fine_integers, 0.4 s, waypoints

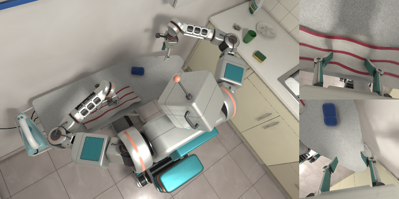R 560 -270 1028, 0 0 -100, 93 -37 0, 87. L 423 237 891, 0 0 -100, 6 -100 0, 116. Camera -42 426 2141, 28 -34 -90, -50 -85 17
55998,-27014,102805,-26039,-17569,4,8666,42252,23687,89123,-31358,-877,-61,11561

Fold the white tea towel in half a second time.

56014,-27008,102824,-26038,-17568,5,8666,42307,22824,88627,-31310,-852,4,11628
